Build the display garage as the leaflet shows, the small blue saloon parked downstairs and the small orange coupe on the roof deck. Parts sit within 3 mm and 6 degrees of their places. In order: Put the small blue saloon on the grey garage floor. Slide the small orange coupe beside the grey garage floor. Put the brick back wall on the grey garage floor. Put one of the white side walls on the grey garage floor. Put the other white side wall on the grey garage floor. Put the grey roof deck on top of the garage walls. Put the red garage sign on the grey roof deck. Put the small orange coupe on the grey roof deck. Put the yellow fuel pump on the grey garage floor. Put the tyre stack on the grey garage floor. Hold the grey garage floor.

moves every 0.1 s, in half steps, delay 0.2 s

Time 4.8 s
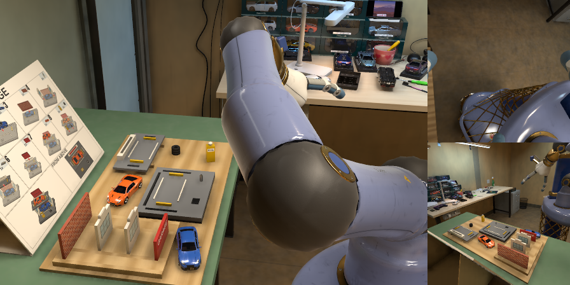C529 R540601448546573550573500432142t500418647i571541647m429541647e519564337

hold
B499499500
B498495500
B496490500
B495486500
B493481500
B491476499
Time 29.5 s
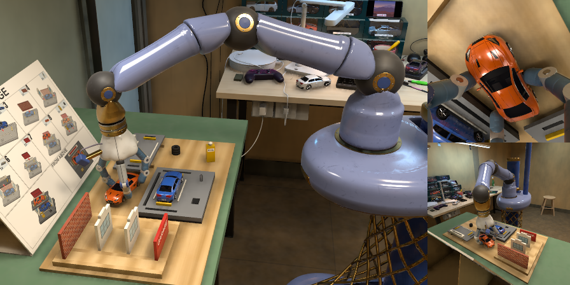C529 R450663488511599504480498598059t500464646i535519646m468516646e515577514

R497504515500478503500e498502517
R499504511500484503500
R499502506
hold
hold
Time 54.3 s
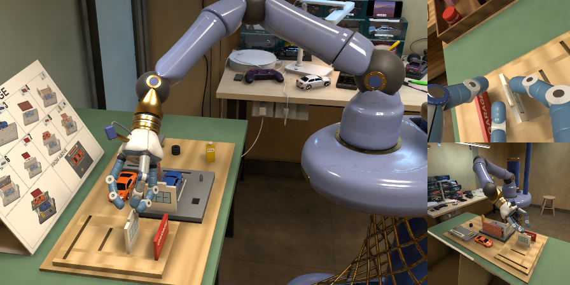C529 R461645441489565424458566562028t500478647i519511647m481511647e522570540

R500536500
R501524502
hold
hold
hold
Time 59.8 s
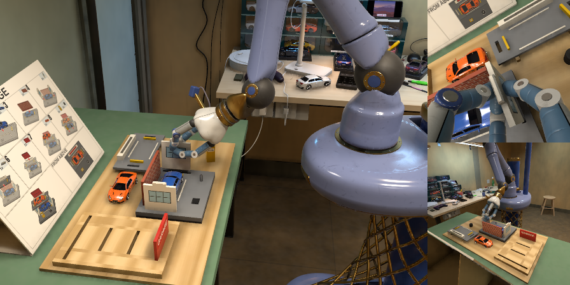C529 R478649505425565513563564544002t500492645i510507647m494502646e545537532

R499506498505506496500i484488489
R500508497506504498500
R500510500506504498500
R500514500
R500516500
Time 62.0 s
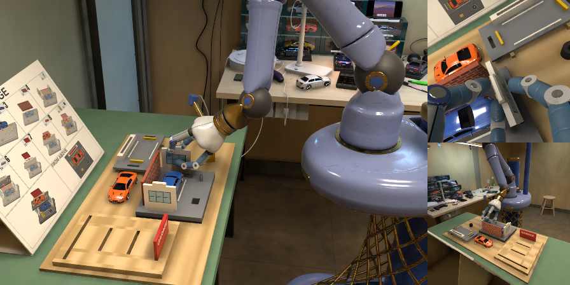C529 R478654505427566519567560544024t500480646i518511647m483509646e540541529

R500478500t500494500i505503499m495504500
R500452500t500488500i510505500m490506500
R495426504497494500500t500484500i514508500m486508500
R490414510493486498500t500482500i516509500m484509500
R480420520489476496500t500482500i516510500m483510500
R475436527486468495500t500482500i516510500m483510500
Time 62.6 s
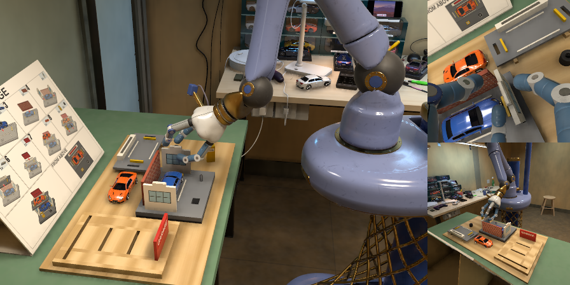C529 R478645505427566518566560545045t500469646i526515647m474515647e549534528

R472462532485464494500t500482500i516510500m483510500
R472484532487464493500t500482500i517509500m484510500
R472496532485464494500
R473504531486466495500
R475508530485468497500
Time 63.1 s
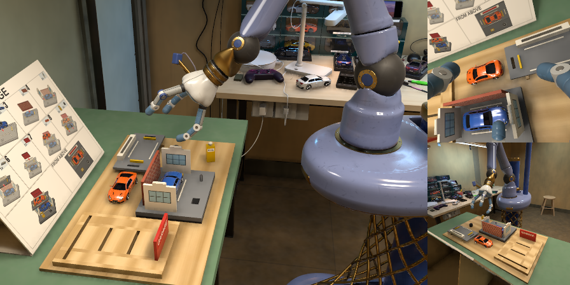C529 R472631510430571491556563554101t500441647i550529647m449529647e567526535

R474512525485470497500
R476514524488472497500m499500500
R477516526488472497500
R478518524488474497500
R478518524489474496500
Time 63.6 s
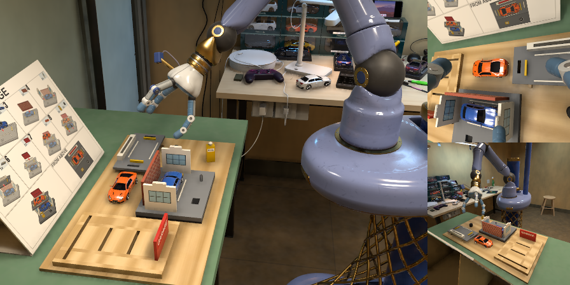C529 R466634516439571464542567561115t500434646i557532647m443533647e565539560

R479518522489474496500
R476518521489474496500
R477518523490474497500
R479518522490474497500
R479518522489474496500
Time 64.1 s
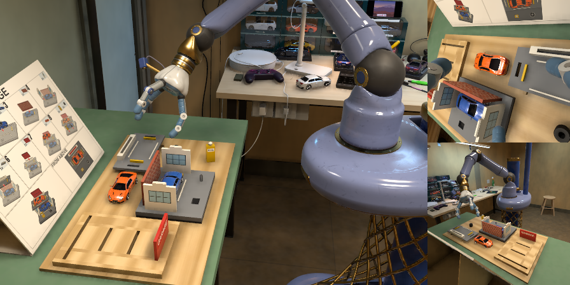C529 R460638522453568444530572562116t500434646i557533647m443533647e559556573

R476520521489474496500
R476520521489474496500
R478520520489474496500
R478524520489474496500
R479530519489476496500
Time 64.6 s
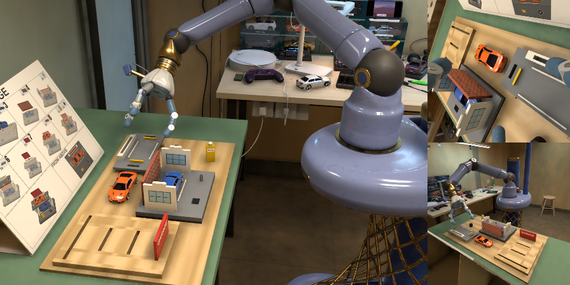C529 R455643527471563428517577561116t500434646i557533647m443533647e549573576

R484536515492482496500
R489536509496488498500
R494524505497494500500
hold
hold
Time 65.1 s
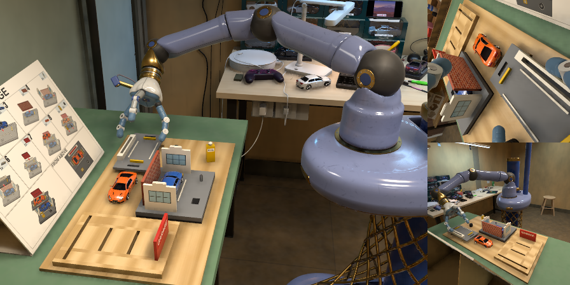C529 R451650531488558419509582557116t500434646i557533647m443533647e536591571

hold
R501516494503500500500
R500534490
R499542488
R500536490
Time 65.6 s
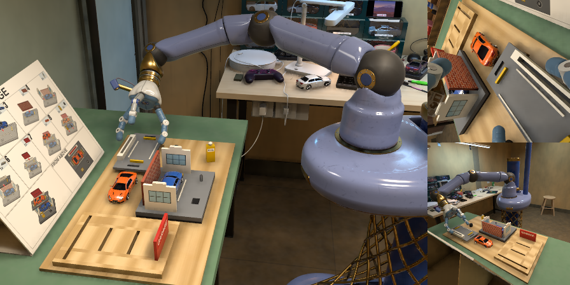C529 R450653531489558419508582557116t500434646i557533647m443533647e535593570

R501520494
hold
hold
R500500500
Rt500503500i498499500m502499500
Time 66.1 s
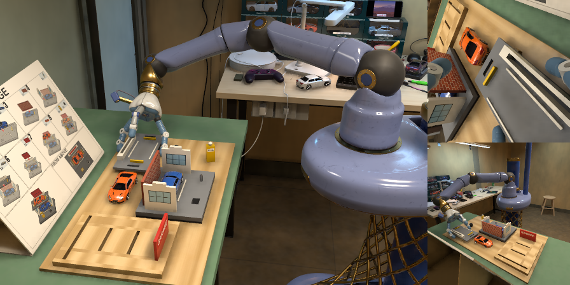C529 R450660529489558419508582557116t500434646i557533647m443533647e534596570

Rt500505500i496498500m503498500
Rt500505500m503498500
Ri496498500m504498500
Rt500502500i496498500m504498500
Rm504498500
Rt500502500
Rt500500501i497499500m503498500
Rt500503500i492496500m507496500
Rt500504500i491495500m509495500
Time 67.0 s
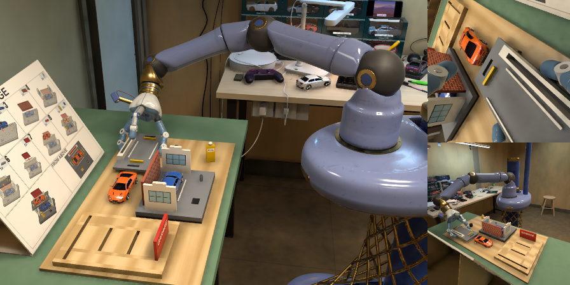C529 R450660529489558419508582557104t500441646i552530647m448530647e534596570

Rt500506500i489494500m511494500
hold
Rt500498500i499502500m501502500
Rt500496500i500503500
Ri499504500m501504500
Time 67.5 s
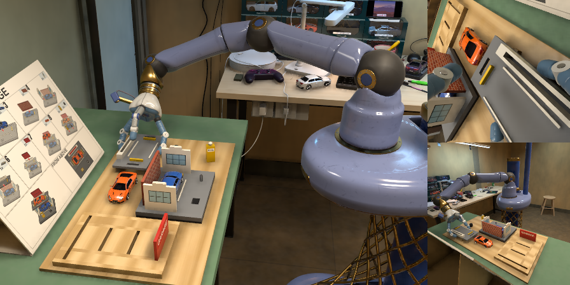C529 R450660529489558419508582557096t500446647i551526647m449526647e534596570

Rm502502500
Rm503501500
R500496500m503500500
R500478500i497500500
R502456499m503499500e508478507
R503428495m504498500
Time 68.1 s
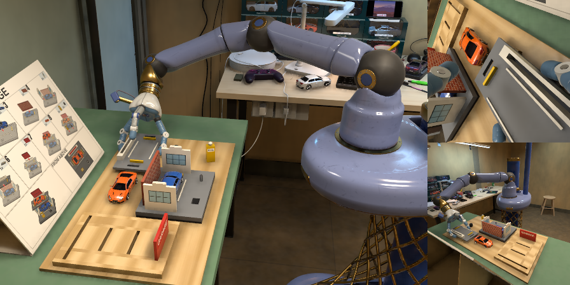C529 R450660529489558419508582557103t500442647i552530647m448531646e534596570

R506410488i496498500
R513406472m504498500
R521412456
R529428439i495498500m504498501
R536444426i495498500e531444504
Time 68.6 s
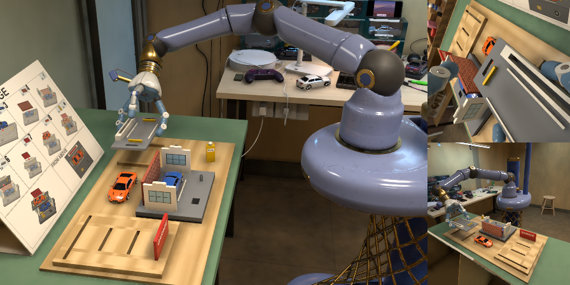C529 R452642526488558420508581558102t500442647i552530646m449530646e538584571

R542466414i495497500m505497501
R544484410
R546494406
R546500406
R544506410i494498501m506499500e505482493
